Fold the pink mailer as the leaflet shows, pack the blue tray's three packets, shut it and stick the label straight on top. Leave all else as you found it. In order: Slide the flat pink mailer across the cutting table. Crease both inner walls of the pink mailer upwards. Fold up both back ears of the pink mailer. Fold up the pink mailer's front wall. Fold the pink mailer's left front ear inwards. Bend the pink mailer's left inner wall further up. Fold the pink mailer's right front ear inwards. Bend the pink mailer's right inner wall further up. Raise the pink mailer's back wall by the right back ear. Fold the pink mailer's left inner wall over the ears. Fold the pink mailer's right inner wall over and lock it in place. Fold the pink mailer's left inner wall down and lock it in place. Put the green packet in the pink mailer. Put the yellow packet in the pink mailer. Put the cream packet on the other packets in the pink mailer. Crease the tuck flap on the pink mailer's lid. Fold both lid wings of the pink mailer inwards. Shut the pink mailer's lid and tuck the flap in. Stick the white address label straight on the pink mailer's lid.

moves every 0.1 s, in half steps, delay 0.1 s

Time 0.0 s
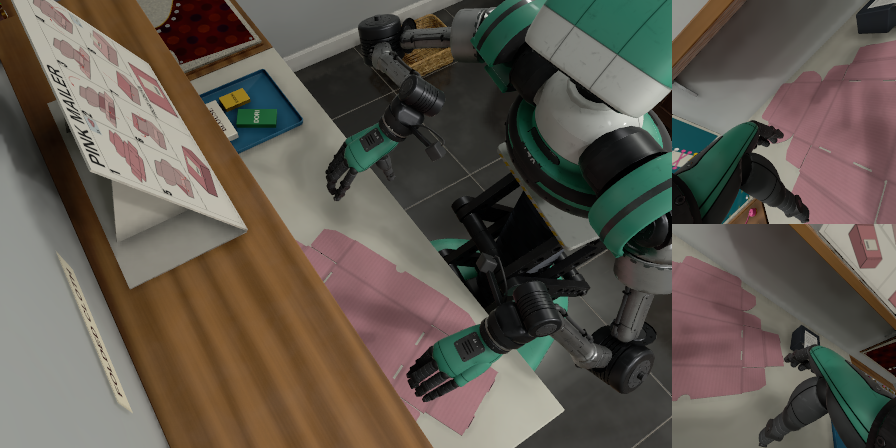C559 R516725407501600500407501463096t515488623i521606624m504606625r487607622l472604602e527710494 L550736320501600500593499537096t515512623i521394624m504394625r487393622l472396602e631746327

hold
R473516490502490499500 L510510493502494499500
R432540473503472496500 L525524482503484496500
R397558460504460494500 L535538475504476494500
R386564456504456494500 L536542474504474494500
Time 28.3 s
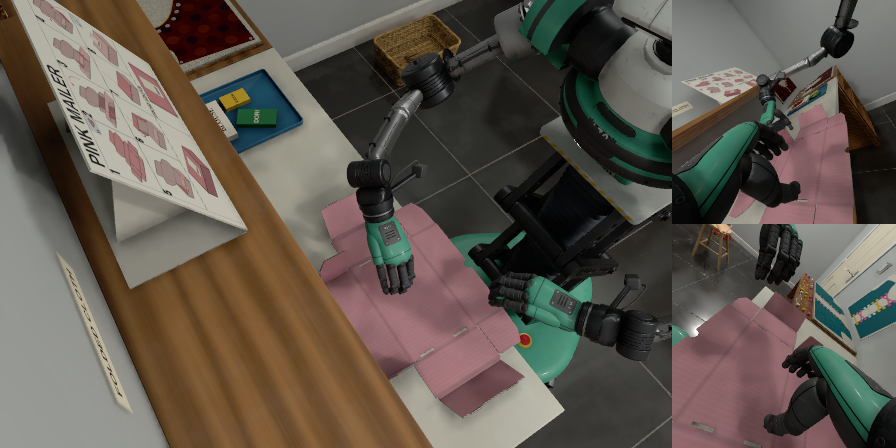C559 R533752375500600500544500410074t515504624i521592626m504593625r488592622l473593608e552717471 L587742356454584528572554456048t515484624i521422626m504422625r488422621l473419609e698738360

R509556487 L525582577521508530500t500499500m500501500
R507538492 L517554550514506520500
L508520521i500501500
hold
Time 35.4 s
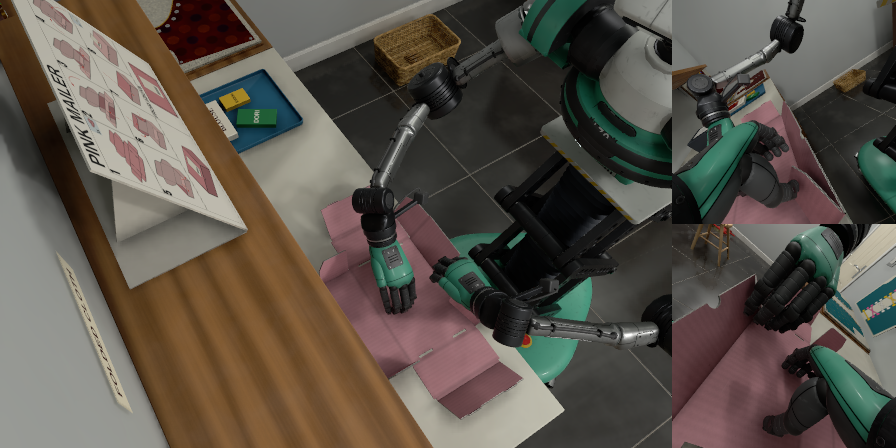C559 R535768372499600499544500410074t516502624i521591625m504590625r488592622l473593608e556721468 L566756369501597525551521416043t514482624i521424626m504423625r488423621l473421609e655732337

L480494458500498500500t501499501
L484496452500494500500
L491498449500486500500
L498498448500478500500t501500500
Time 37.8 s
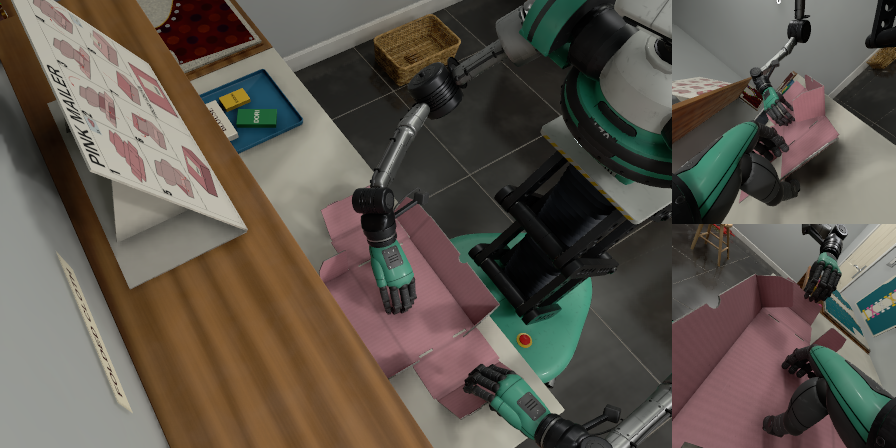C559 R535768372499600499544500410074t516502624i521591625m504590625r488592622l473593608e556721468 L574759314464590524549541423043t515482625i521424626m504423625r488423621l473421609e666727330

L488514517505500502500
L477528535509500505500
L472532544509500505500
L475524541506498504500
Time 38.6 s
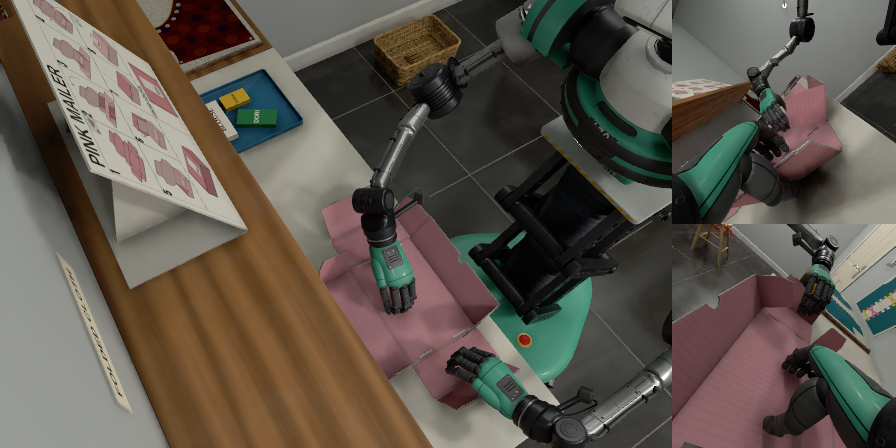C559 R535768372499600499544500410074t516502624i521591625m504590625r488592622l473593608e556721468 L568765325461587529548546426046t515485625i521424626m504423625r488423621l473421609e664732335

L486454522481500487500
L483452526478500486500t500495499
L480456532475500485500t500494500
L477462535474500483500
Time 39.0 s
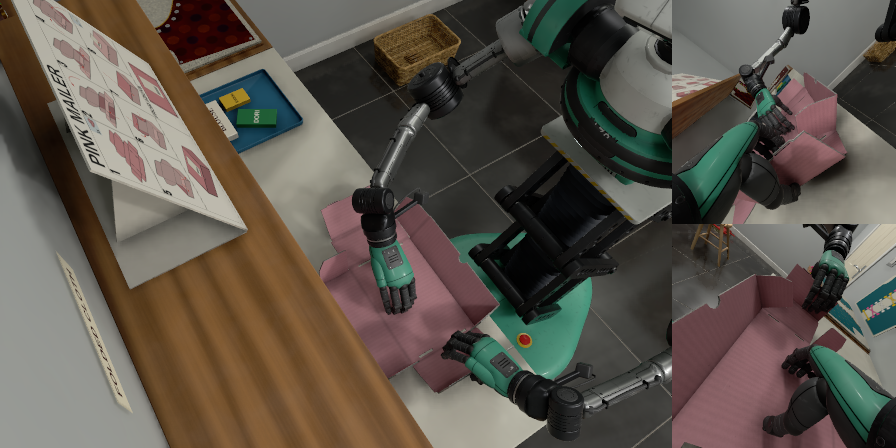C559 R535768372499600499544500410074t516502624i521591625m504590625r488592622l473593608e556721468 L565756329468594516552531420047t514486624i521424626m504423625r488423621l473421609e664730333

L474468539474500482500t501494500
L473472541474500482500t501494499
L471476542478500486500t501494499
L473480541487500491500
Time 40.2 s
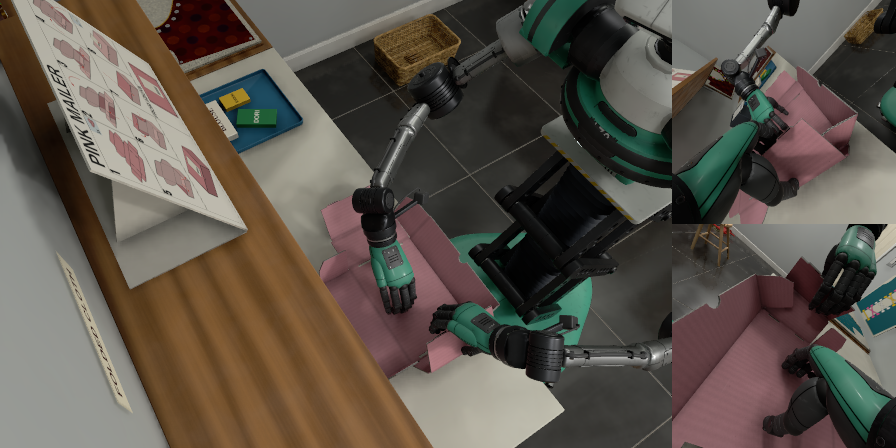C559 R535768372499600499544500410074t516502624i521591625m504590625r488592622l473593608e556721468 L561749336479598500554512416042t515480624i521424626m504423625r488423621l473421609e658726330

L523454456514500507500t500501500
L520426462509500505500t500502500
L509404478t499502500
L502408495
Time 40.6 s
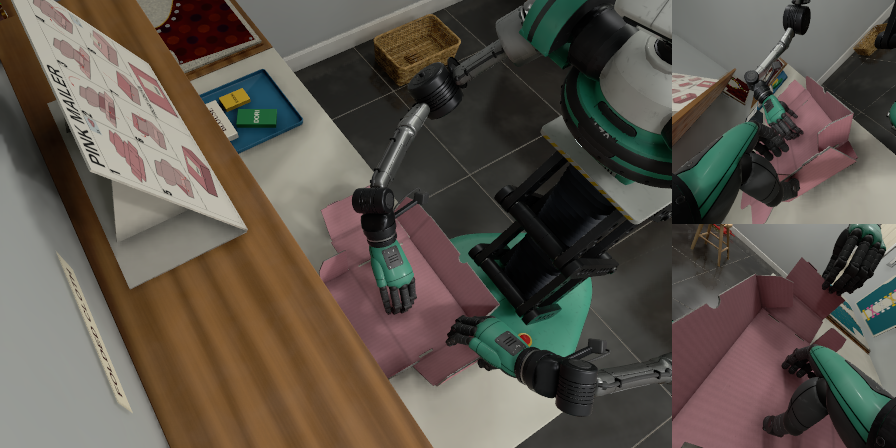C559 R535768372499600499544500410074t516502624i521591625m504590625r488592622l473593608e556721468 L566739328473596508553521418043t516481624i521424626m504423625r488423621l473421609e662724327

L496438502
L496476502
L497498499
hold
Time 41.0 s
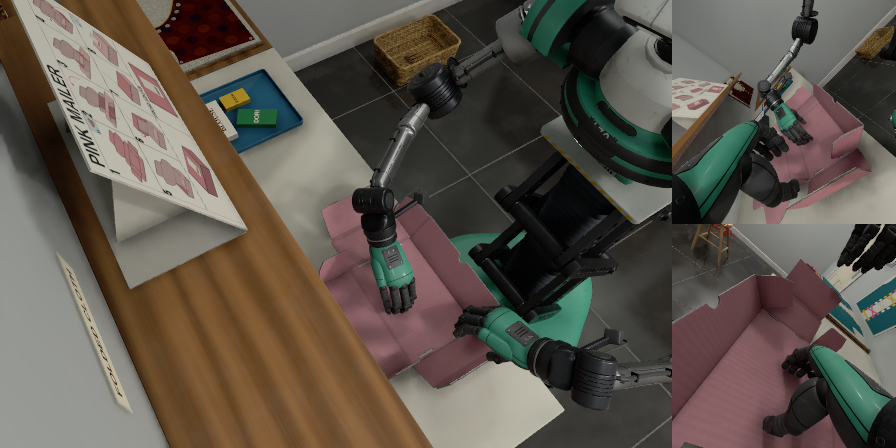C559 R535768372499600499544500410074t516502624i521591625m504590625r488592622l473593608e556721468 L566728328474596508553521418044t515482624i521424626m504423625r488423621l473421609e660721324

hold
hold
hold
L495502498
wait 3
R503470512499504498500i500499500m500499500r500493500l500493501 L478518528502498490500t500503500i500497500m500498500r500497500l500497500
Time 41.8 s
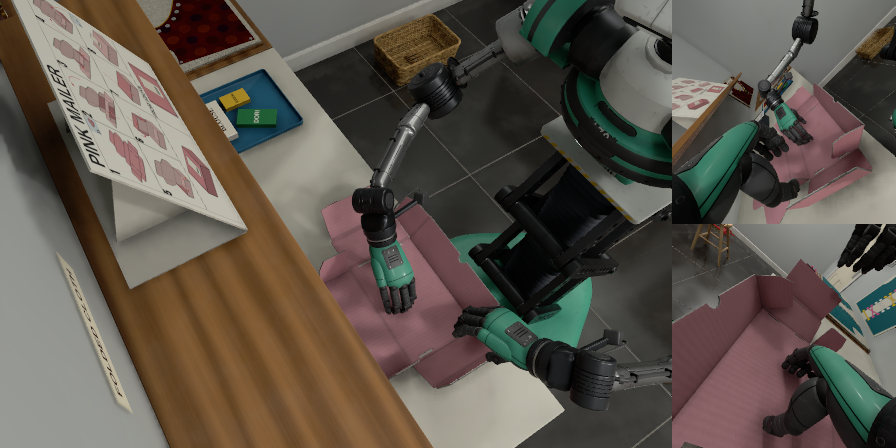C559 R535768372499600499544500410074t516502624i521591625m504590625r488592622l473593608e556721468 L565728328474596508553521418044t515482624i521424626m504423625r488423621l473421609e659721324

R508420523496508497500 L460534556505496482500t500509500i500492500m500492500r500491500l500492500
R513384542488520497500i500499500 L449544575505496478500t500514500i500487500m500487500r500486500l500488499
R524390569484532494500t500501500i500499500m500499500r500498500 L452540576501496479500i500489500m500489500l500491499
R536408591481540492500t500505500i500495500m500495501r500496500l500494500 L451544574498498481500
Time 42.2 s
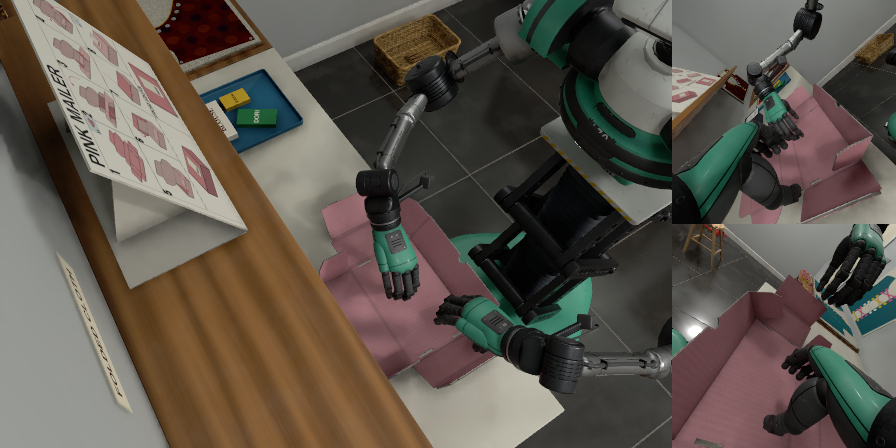C559 R536755376500600496538497408072t515503624i521590625m504590625r488585622l473586609e555720475 L559734337483598510556518419060t515490624i521416626m504416625r488415621l472413609e653722326

R545430600478542491500t500510500i500489500m500490501r500495500 L448546569492498484500l500498499
R554470605480538490500t500512500i500488500m500488500r500495500l500494500 L444552564487500486500m500499500
R558502605482534491500t500501500i500499500m500499500l500500501 L443554562483502488500
R552516591487526491500t500499500i500499500m500499500r500499500l500499500e557428639 L459550544487502491500
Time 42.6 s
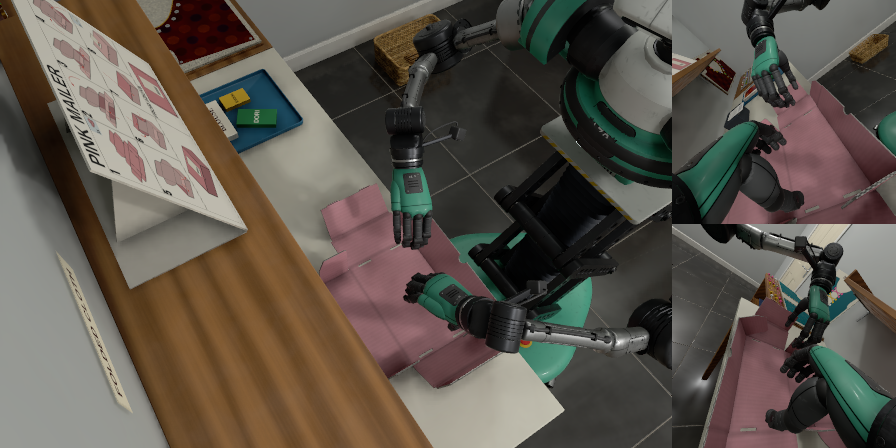C559 R544741394502598482511481402053t515512625i521580625m504580626r488580622l473580609e562718504 L549744351496600506559507419072t515497624i521410626m504410625r488409621l473410609e641722332

R532510554493514494500t500503500i500497500m500497500r500497500l500499500e529438584 L481532520
R513504518t500504500
Rt500505500r500498500
R499502498500500500500t500501500 L501500497
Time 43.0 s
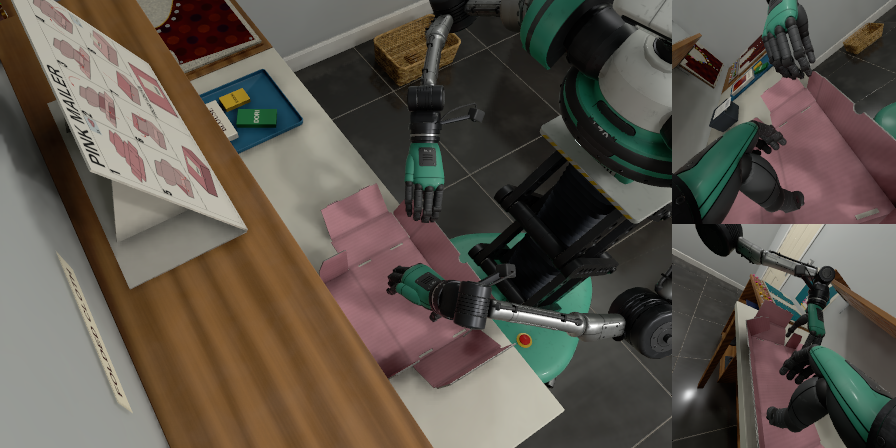C559 R551743407503597475498475403048t516514625i521577625m504577625r488577622l473579609e569708523 L544751356501600500558500419072t515497624i521410626m504409625r488409621l473411609e635722335

Rt500501500i500499500
Rt500501500
Rt499502500
hold
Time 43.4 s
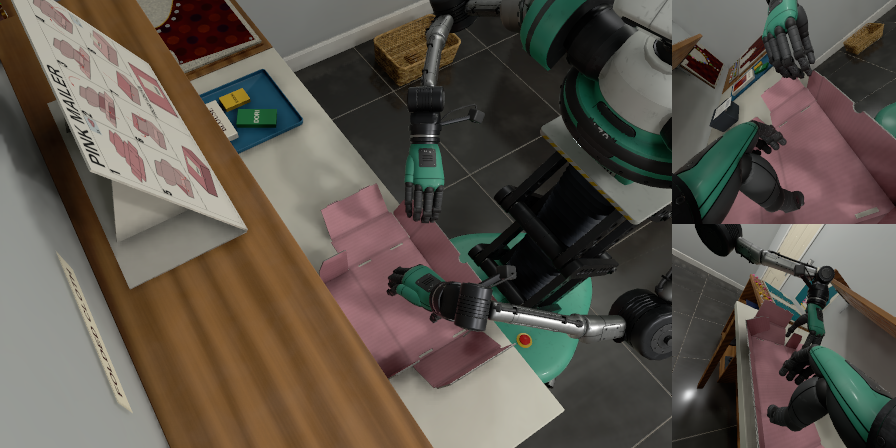C559 R551743406503597475498475403045t516516625i521576625m504576625r488577622l473579609e570708523 L544751356500600500558500419072t515497624i521410626m504409625r488409621l473411609e636722335

R500506504499502498500 L500506500
R500530520494514496500 L498534501
R502554537488526494500 L497564504
R506568546485532492500 L496580506
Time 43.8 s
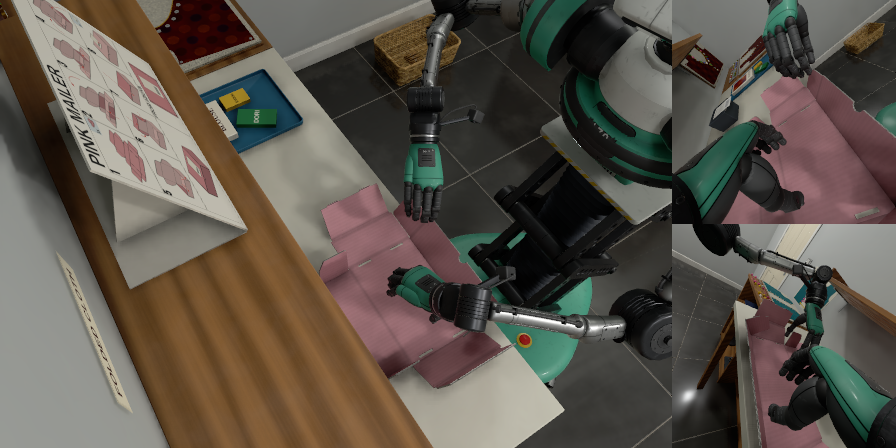C559 R551745408503596473495473404043t515518625i521576625m504576625r488577622l473579609e571707525 L544753356500600500558500419072t515497624i521410626m504409625r488409621l473411609e636722336

R505562544485530492500 L495578504
R504538527 L496564502
R498520510497508499500 L500548500
R477524498496504497500 L500526500
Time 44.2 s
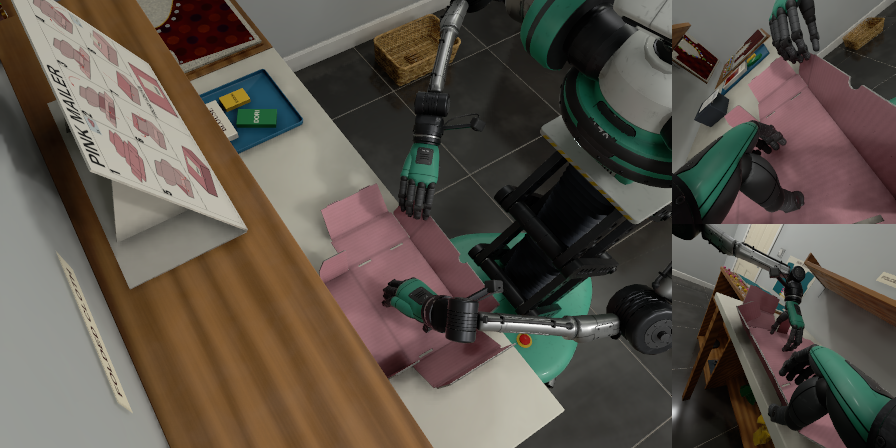C559 R552757416502593464475466409043t515518625i521576625m504576625r488577622l473579609e579701533 L543768357500600500558500419072t515497624i521410626m504409625r488409621l473411609e637725339

R460538495494504496500
R448528489496496495500
R448508485498486496500
R451490481504480498500 Lt500499501i500499500m500498501
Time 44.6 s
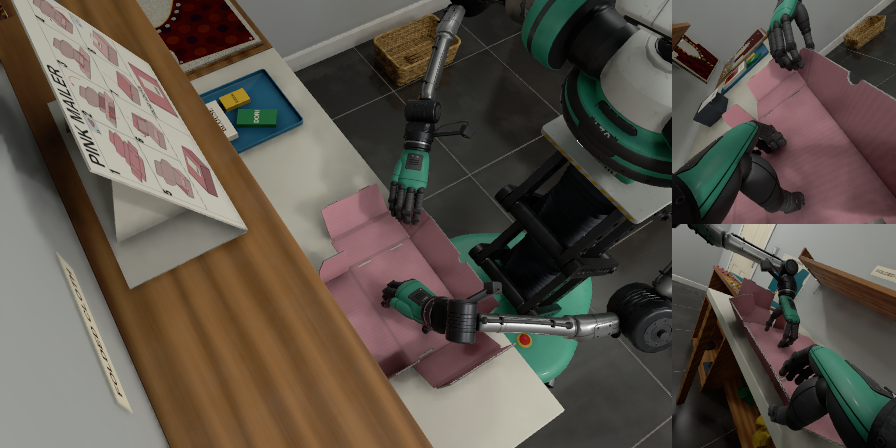C559 R546762414503592461474463411043t515518625i521576625m504576625r488577622l473579609e577704530 L543769357499600500558500419073t515498624i521410626m504410625r488409621l473411609e637726339

R459484475506478499500
R465484468511474499500 Lt500498501
R471484463513472498500 Li500498499m500497500
R480484458513470498500i500501500
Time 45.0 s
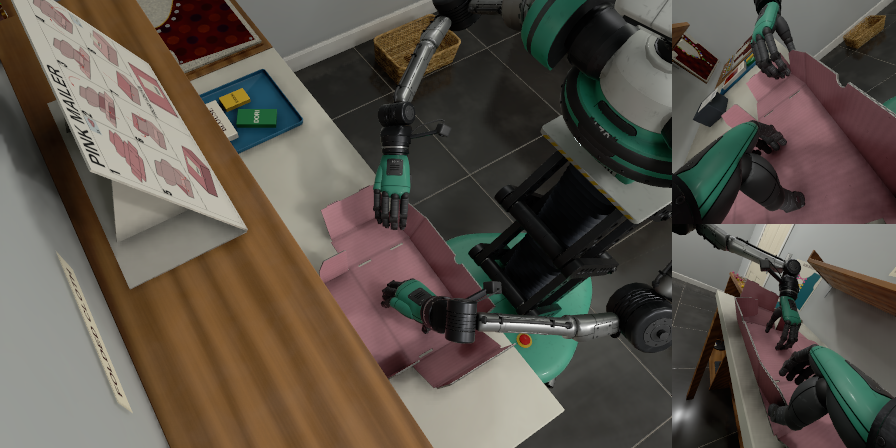C559 R538760410510593466488467406044t515517625i521576625m504576625r488577622l473579609e571709523 L543769357499600500558500419072t515498625i521410626m504411625r488409621l473411609e637726339

R490482456513468500500t500501499
R505480454514466502500 Lt499498500m499496501
R516478455512466503500 Li500501501
R528482456507464501500t500503500 Lt499497500
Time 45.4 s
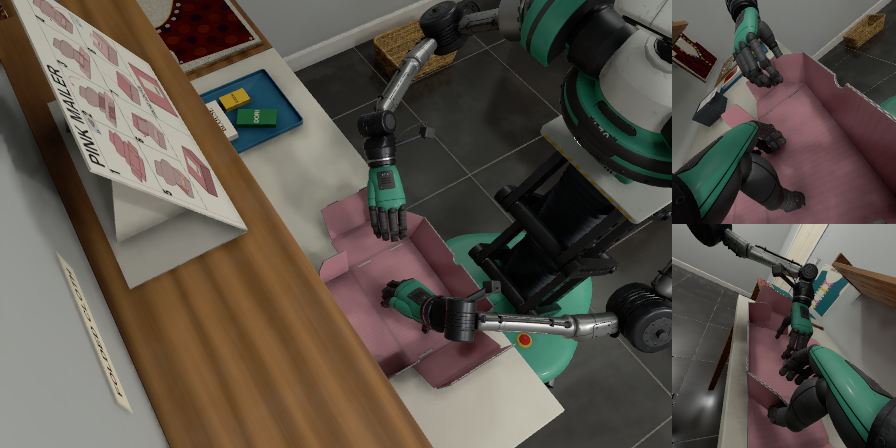C559 R536756402516596478509476403046t515515624i521576625m504576625r488577622l473579609e563715509 L543769357500600499558499419074t515498625i521408625m504411624r488409621l473411609e636726339

R535486457504464500500 Lm499495502
R542492458502464499500t501504500
R543498460500466500500
R547506464500470500500
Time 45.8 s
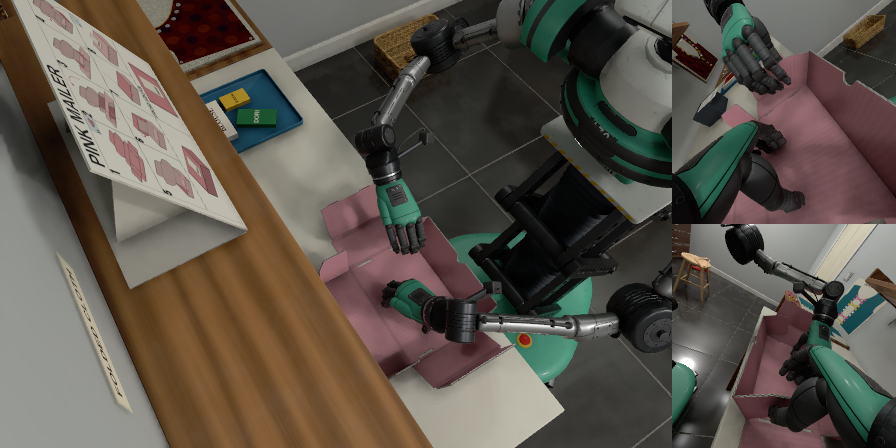C559 R544753394520597486533480408045t514516624i521576625m504576625r488577622l473579609e558718497 L543769357499600500558500419073t515498624i521409626m504410625r488409621l473411609e637726339

R554512468500476500500t501503500 Lt499497500m499495501
R559518479500486500500t501503500
R552520489 Lm499494501
R516508497
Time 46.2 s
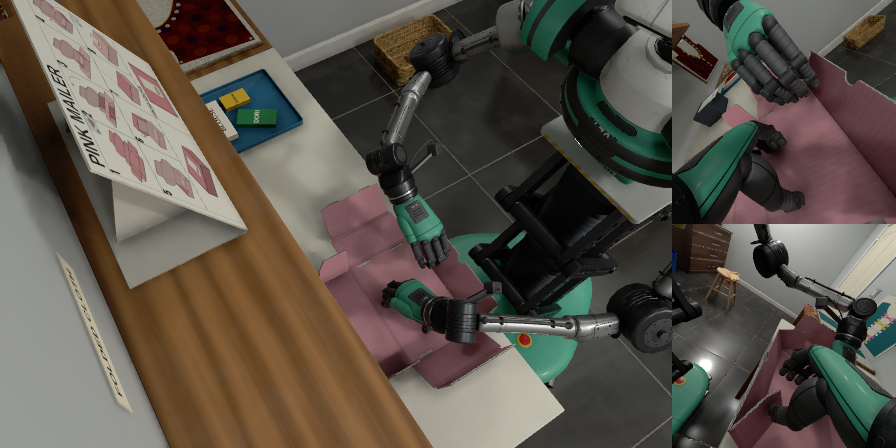C559 R555755388522597489549480415043t515518624i521576625m504576625r488577622l473579609e558721490 L543769357499600500558500419073t515498624i521409626m504410625r488409621l473411609e637726339

R476492500
R452484507499504498500t501500500
R451488512500508500500
R454492520500514500500t501499500
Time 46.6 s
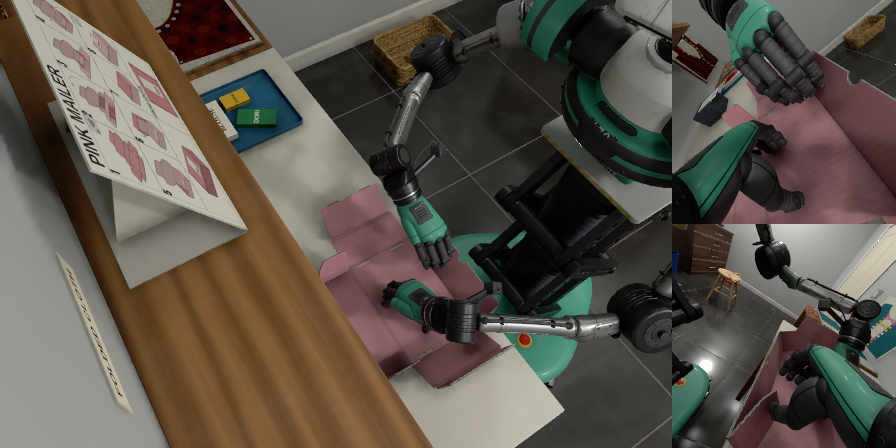C559 R554755388522597489548479415042t515520624i521576625m504576625r488577622l473579609e557720490 L543769357499600500558500419073t515497624i521409626m504410625r488409621l473411609e637726339

R456494523502522499500t500498500 Li500501499m499494501
R458498529502528499500
R462498531500530500500
R469492532499528498500 Li500499500
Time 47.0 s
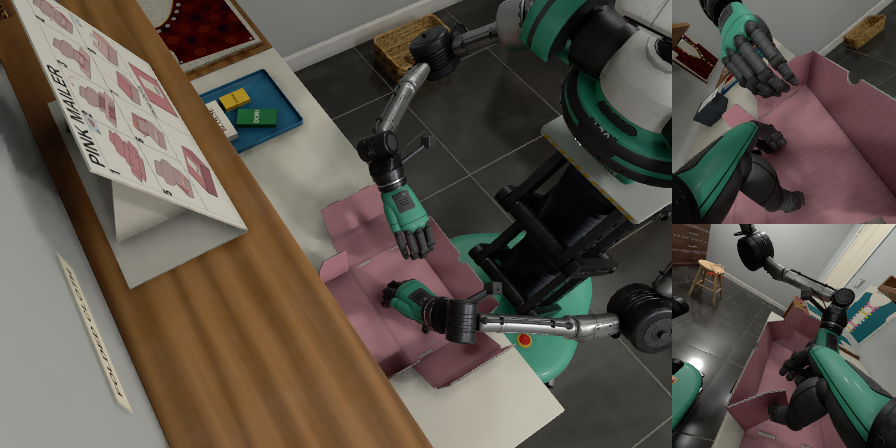C559 R545753393520597487536480409043t516518624i521576625m504576625r488577622l473579609e558718495 L543769357499600500558500419072t515497624i521410625m504410625r488409621l473410609e637726339

R474478530500524500500 Lt499497501
R483442519500514500500 Li500499501m499493502
R484422517498504501500 Lm499493501
R457440531488492508500
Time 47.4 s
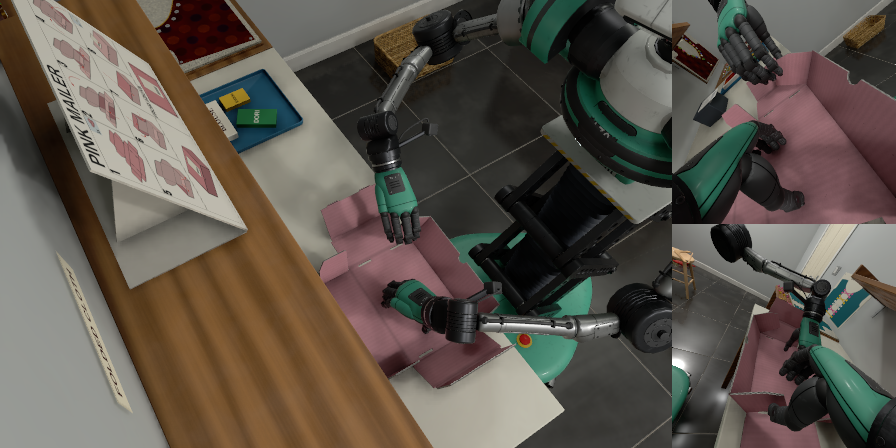C559 R540748399518597483521480404044t516518624i521576625m504576625r488577622l473579609e559715504 L543769357499600500558500419073t515497625i521409625m504410625r488409621l473410609e637726339

R430480553478486515500e507478534
R413502568474484519500 Lt499500500m500499500
R409506570474484519500 Lt500501500m500501500
R410510567474482519500
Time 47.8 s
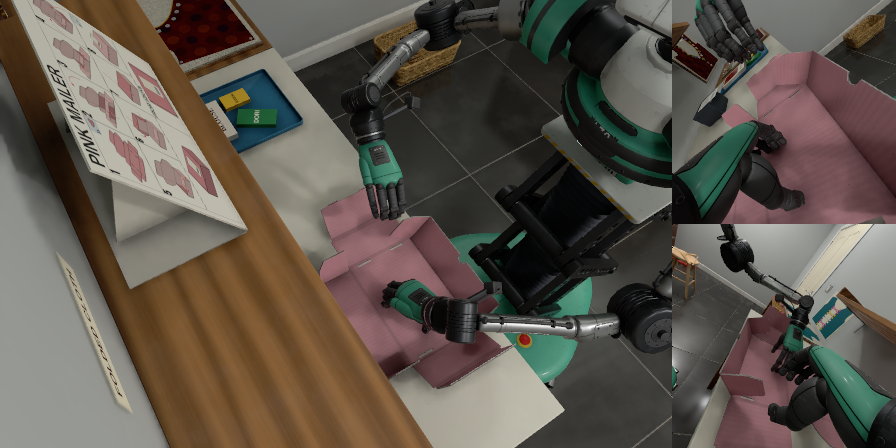C559 R529740408511595472530470409044t516518624i521576625m504576625r488577622l473579609e560710510 L543769357499600500558500419073t515497625i521409626m504409625r488409621l473410609e637725339

R416520562475484516500
R434552547484488512500
R456580529
R483588501
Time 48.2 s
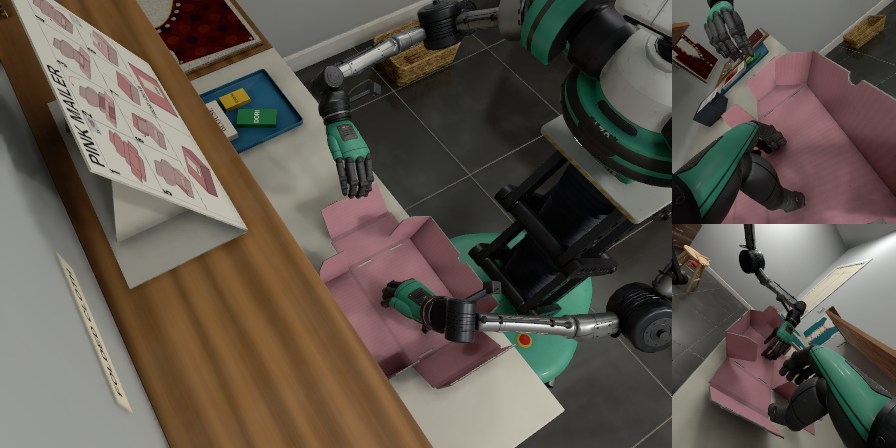C559 R512744420504590457543459419044t516518624i521576625m504576625r488577622l473579609e561712510 L543769357499600500558500419073t515498625i521410626m504411625r488409621l473410609e637725339

R501572484
R508542483
hold
hold
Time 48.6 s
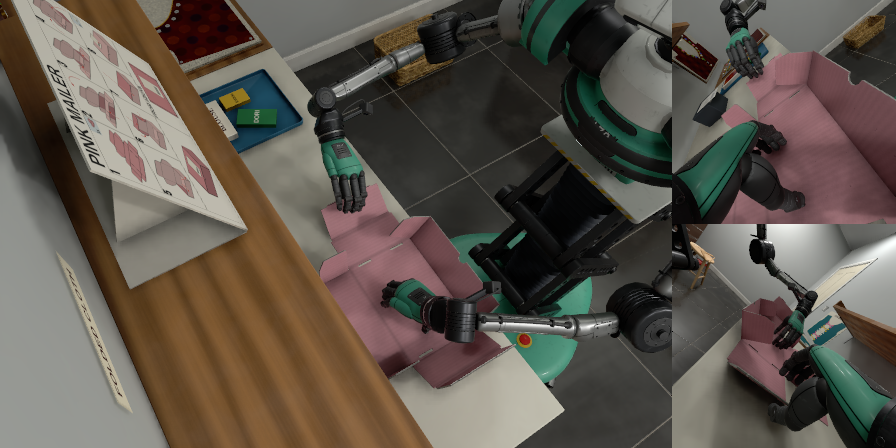C559 R511758419504590457544459420044t516518624i521576625m504576625r488577622l473579609e562717505 L543769357499600500558500419073t515498625i521410626m504411625r488409621l473410609e637725339

R497500499500500500500
hold
hold
R505510487497500499500
R516524468492500497500
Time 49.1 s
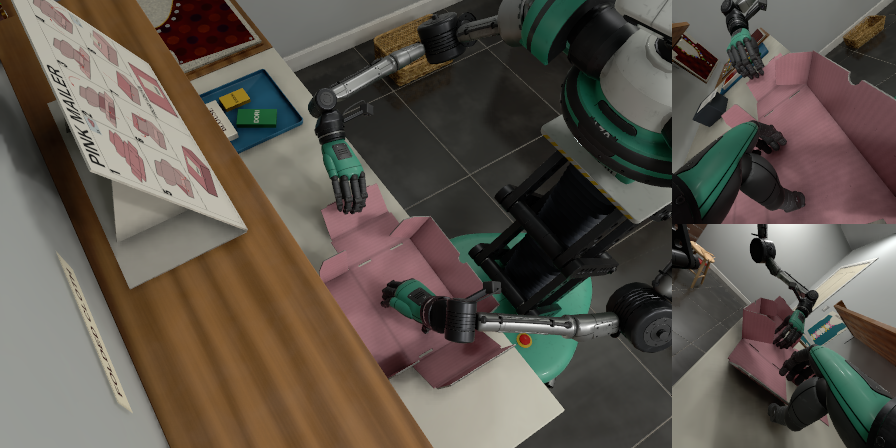C559 R511758419504590457544459420044t516518624i521576625m504576625r488577622l473579609e562717505 L543769357499600500558500419073t515498625i521410626m504411625r488409621l473410609e637725339

R524532458491500495500
R523528456493500494500e508520483
R520520462e503512488
R515512466t499500500
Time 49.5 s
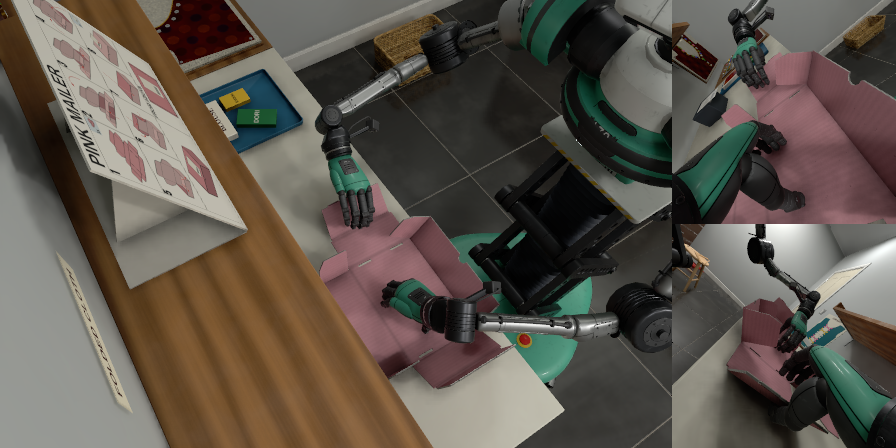C559 R516764411507587452543454422044t516518624i521576625m504576625r488577622l473579609e564721502 L543769357499600500558500419073t515498625i521410626m504411625r488409621l473410609e637725339

R512494474504502503500
R511470477512502506500
R513454476519500511500
R515450471521500512500t501505500
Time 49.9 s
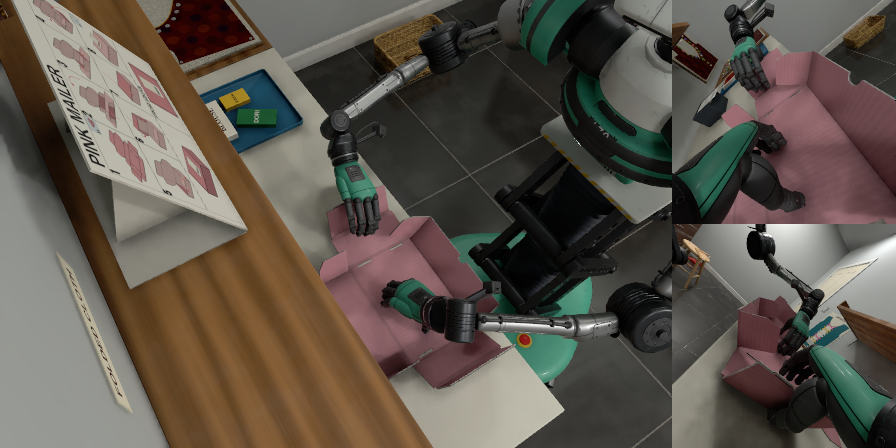C559 R519761407504590456543459420048t514513624i521576625m504576625r488577622l473579609e564721502 L543769357499600500558500419073t515498625i521410626m504411625r488409621l473410609e637726339

R519454465526500512500t501506500
R521458459529500515500t501507500
R525464455532500516500t501508500
R526472452532500516500t501509500
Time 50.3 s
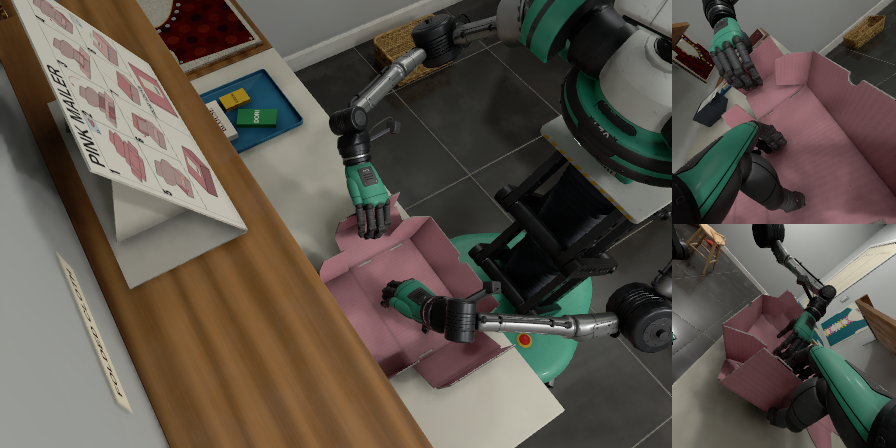C559 R522752401494596474547479414048t514514625i521576625m504576625r488577622l473579609e559716501 L543769357499600500558500419073t515498625i521410626m504411625r488409621l473410609e637726339

R514488473517500508500
R491508509491500495500t502507499
R474520539475500485500t502506499
R471518547470500483500
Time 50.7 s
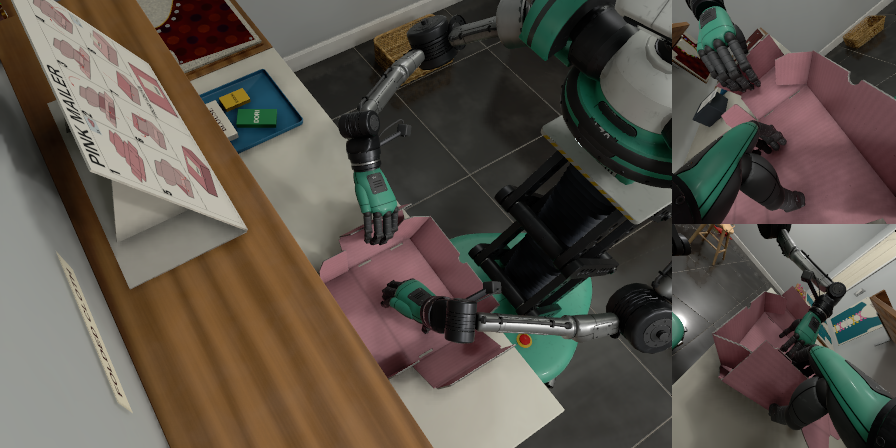C559 R523750399491597479547485413043t514519624i521577625m504576625r488577622l473579609e555714498 L543769357500600500558500419073t515498625i521409626m504410625r488409621l473410609e636726339

R473484541476500487500
R474440539488500493500t501502500e499476531
R480406527495500498500t501500500e485462525
R490394511t500497500
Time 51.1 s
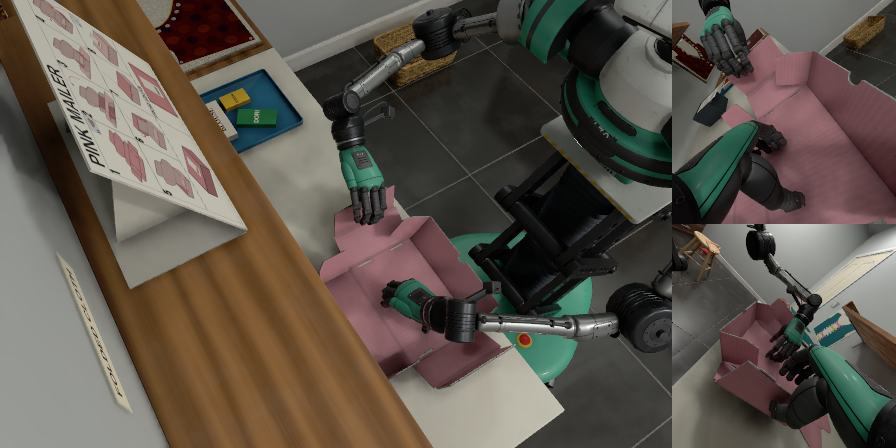C559 R519744407499594465546470416039t516522624i521577625m504576625r488577622l473579609e559714505 L543769357499600500558500419073t515498625i521410626m504411625r488409621l473410609e637726339

R483422473504498500500t499496500
R460468428512496501500t499496500
R442514401516496501500 L505512497496500506500
R438538397514498502500 L510500502488500517500
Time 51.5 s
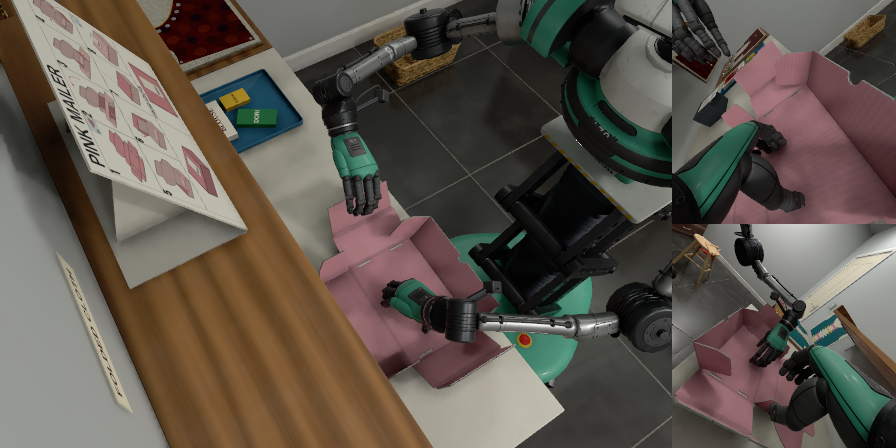C559 R514732400499595469547473416043t515518624i521577625m504576625r488577622l473579609e552709499 L543769357499600499558500419073t515498625i521410626m504411625r488409621l473410609e637726339

R442562415510500502500 L519492522484500523500
R451586434505502502500 L528488549489500519500
R468578464501504502500 L526486550494500510500
R484544485 L513492527497500504500
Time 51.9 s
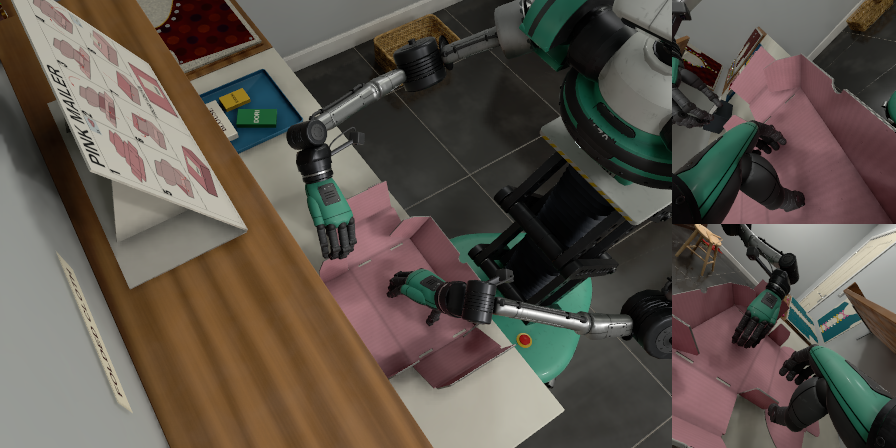C559 R503745384499597475548479415044t515518624i521577625m504576625r488577622l473579609e547709475 L546767363487599491558500419073t515498625i521409626m504410625r488409621l473410609e645730339

L503498507m500499500
R500504500 Lt500501500i500499500
hold
hold
